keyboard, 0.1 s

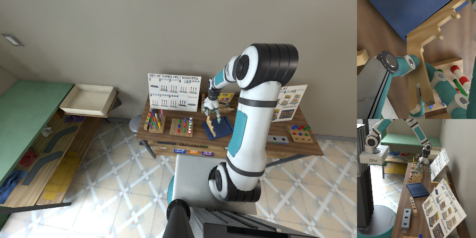R 226 739 488, 5 99 -15, -95 0 -30, 3, tips 0 -8 146, 89 -29 145, 6 8 146, -5 8 146, -89 -29 145. Base. Camera 902, 0 86 51, 100 0 0

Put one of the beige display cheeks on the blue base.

> f2 j1 x3
